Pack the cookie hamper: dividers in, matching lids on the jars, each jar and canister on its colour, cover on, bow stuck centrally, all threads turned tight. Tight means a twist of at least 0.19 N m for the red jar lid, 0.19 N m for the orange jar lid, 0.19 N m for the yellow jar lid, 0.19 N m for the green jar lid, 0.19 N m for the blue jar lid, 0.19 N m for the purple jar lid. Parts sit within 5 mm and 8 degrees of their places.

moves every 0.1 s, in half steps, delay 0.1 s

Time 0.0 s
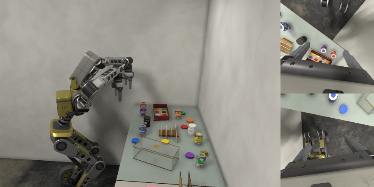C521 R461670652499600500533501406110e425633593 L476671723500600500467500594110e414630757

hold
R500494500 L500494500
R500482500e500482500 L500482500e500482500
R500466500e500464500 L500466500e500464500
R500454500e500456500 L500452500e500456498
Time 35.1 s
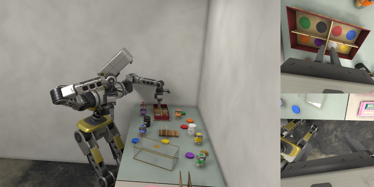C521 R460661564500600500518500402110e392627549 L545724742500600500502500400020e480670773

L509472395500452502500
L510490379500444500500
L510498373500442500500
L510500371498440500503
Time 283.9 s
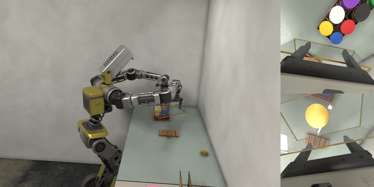C521 R569704679500600500588500548104e542649611 L551704712500600500588500548105e483647733

B500500516
B500500515
B500500514
B500500512
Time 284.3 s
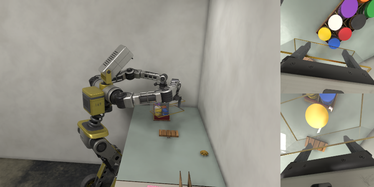C521 R568704686500600500586500552104e544649617 L549704718500600500586500552105e479647736

B500500510
B500500507
B500500504
B500500502
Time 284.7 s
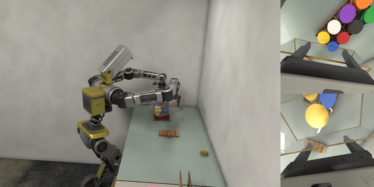C521 R567704690500600500584500554104e546649620 L547704721500600500584500554105e477647737

B500500502
B500500504
B500500506
B500500509
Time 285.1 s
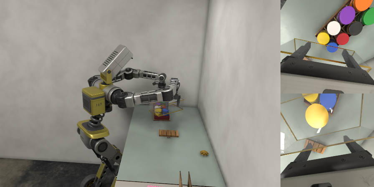C521 R567704691500600500584500555104e546649621 L547704722500600500584500555105e476647738

B500500511
B500500513
B500500514
B500500516
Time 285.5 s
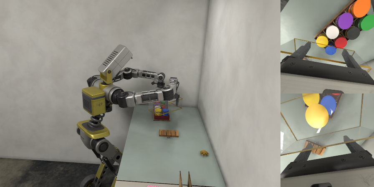C521 R566704696500600500582500558104e547649625 L545704726500600500582500558105e474647739

B500500516
B500500516
B500500516
B500500516
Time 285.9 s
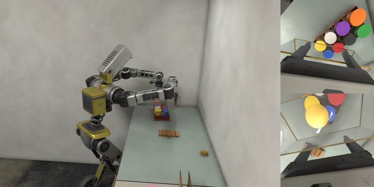C521 R565704702500600500579500562104e549649631 L541704732500600500579500562105e470647741

B500500514
B500500512
B500500510
B500500508
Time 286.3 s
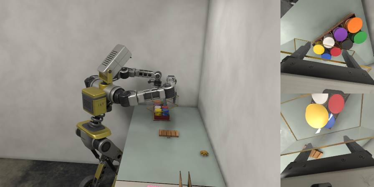C521 R563704708500600500576500565104e551649636 L538704736500600500576500565105e467647743

B500500506
hold
B500500503
B500500506
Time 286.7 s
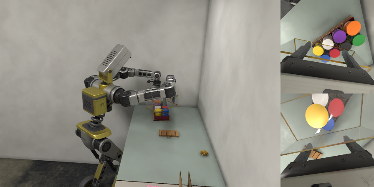C521 R562704710500600500575500566104e551649638 L537704738500600500575500566105e465647744

B500500512
B500500518
B500500522
B500500524
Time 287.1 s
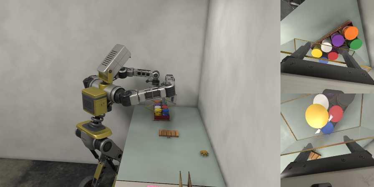C521 R560704716500600500572500569104e552649642 L534704742500600500572500569105e463647745

L501498498 B500500524
B500500522
B500500518
B500500513
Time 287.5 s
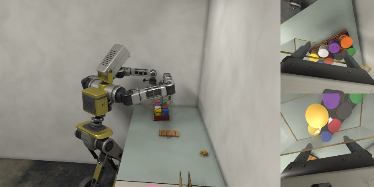C521 R556704725500600500567500574104e553649651 L528704750500600500567500574105e457647747

B500500507
hold
hold
hold
